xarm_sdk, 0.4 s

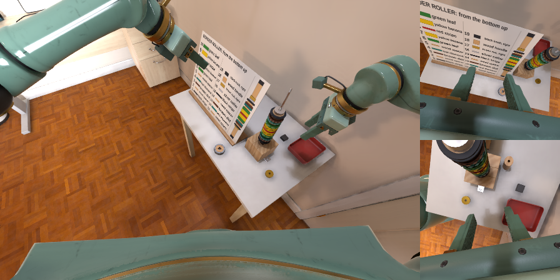R 428 -327 917, 13 18 -98, 84 -55 0, 48. L 579 12 1069, 35 -55 -76, -84 -53 0, 48. Base. Camera 147 -3 1329, 53 -2 -85, -5 -100 0
right.set_servo_cartesian([428.2, -326.8, 916.8, 179.7, -12.8, 56.8])
right.set_gripper_position(373)
left.set_servo_cartesian([579.5, 12.3, 1068.5, -179.8, -40.5, -57.8])
left.set_gripper_position(374)
base.move(0.0, 0.0, 0.0)

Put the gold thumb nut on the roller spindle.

right.set_servo_cartesian([385.6, -305.6, 837.5, 180.0, -6.5, 72.6])
left.set_servo_cartesian([579.5, 12.3, 1068.7, -179.7, -40.5, -57.8])
